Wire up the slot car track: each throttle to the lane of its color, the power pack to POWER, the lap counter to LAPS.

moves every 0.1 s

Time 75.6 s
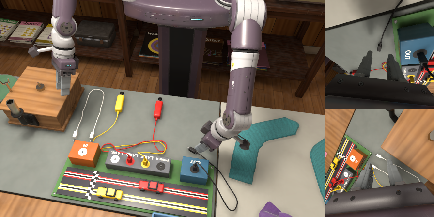C551 R410677411479591466445518581037e442564463 L531709376470593521444500417037e554606413

L491525508
L492525507500501500496
L494521506
L495516504
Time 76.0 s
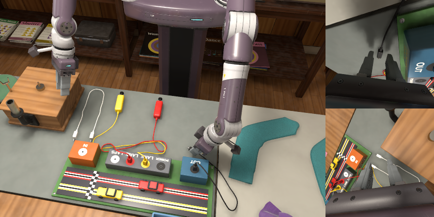C551 R410677411479591466445518581037e442564463 L528720379470593522442501418031e551616414

L496511503
L497508503499500501497
L499506503
L500503502
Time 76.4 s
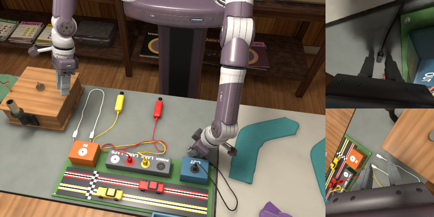C551 R410677411479591466445518581037e442564463 L526724380470593521442500418028e550619414

hold
L500499501
L500499501500500500472
hold
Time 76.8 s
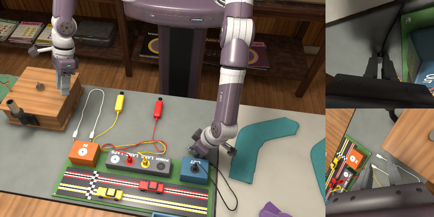C551 R410677411479591466445518581037e442564463 L526724380470593521442500418013e550620414

hold
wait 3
L499492500
L497484499498500500500
L494474497490504500500
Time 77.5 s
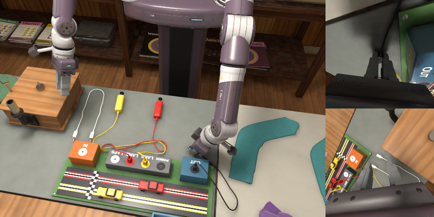C551 R410677411479591466445518581037e442564463 L525721379470593520442499418013e550616414

L491468495481508500500
L488467492473512498500
L486470491469514496500
L485475489467515493500
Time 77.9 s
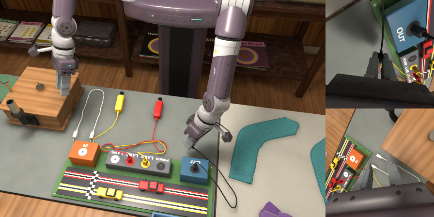C551 R410677411479591466445518581037e442564462 L521710376472596494432476431013e545596421

L484479488466515491500
L483483488467514488500
L482486489467513486500
L479488488467513483500e485524535
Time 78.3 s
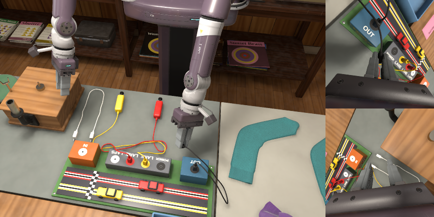C551 R410677411479591466445518581037e442564462 L513701371481586453415462464013e539598440

L477490487468511482500
L474493486469510480500
L474497485469508478500
L476505484472505479500
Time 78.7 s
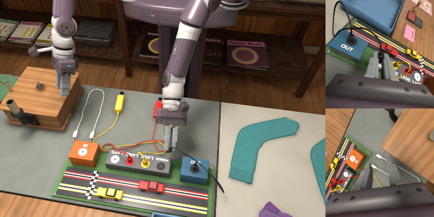C551 R410677411479591466445518581037e442564462 L502697364495556417402483495013e528609445

L481513485477503482500
L490517490486502489500
L497517494
L500510498
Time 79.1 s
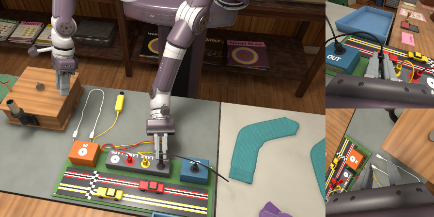C551 R410677411479591465445518581037e442564462 L496703359502537407400500499013e522626444

hold
hold
hold
L501500500
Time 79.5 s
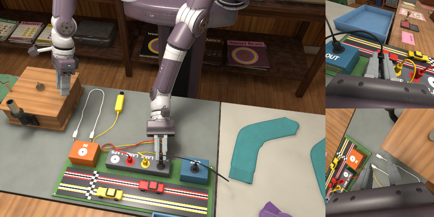C551 R410677411479591465445518581037e442564462 L496704359501537407400500499013e522627444

hold
L501501501
L500502501
L500503501
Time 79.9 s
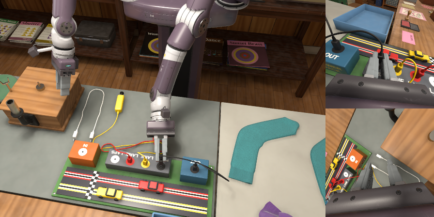C551 R410677411479591466445518581037e442564462 L496705359501537407400500499013e522628444

L500502500
L500503500
L501503501
L501503501
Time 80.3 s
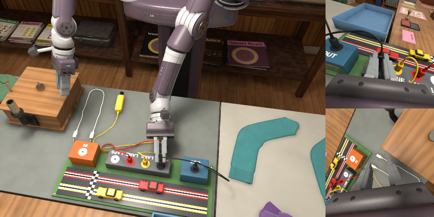C551 R410677411479591466445518581037e442564462 L496707358501537407400500499013e522630444

L501503501
L501505501
L501508501
L501512501502500500500
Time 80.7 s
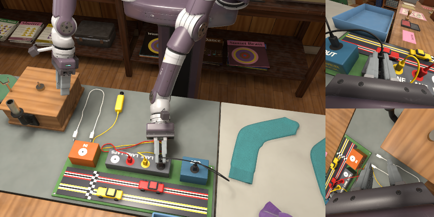C551 R410677411479591465445518581037e442564462 L496708358501536407400500499013e522632444

L500514500
L500514500504501501500
L501511501
hold
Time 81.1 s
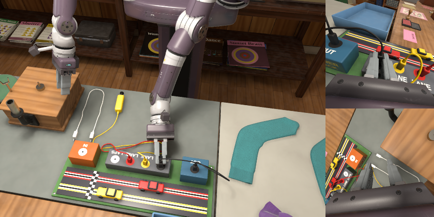C551 R410677412479591465445518581037e442565462 L496710358501536407400499498013e522634444

hold
L500507501503501500500
L500504501502501500500
L500501501
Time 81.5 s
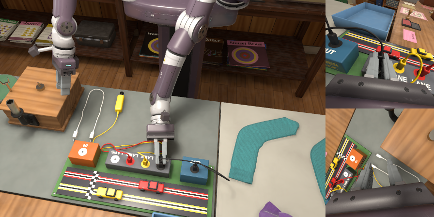C551 R410677411479591465445518581037e442565462 L496710358501536407400499498013e522634444

L500498501501501500500
hold
L500497501
hold
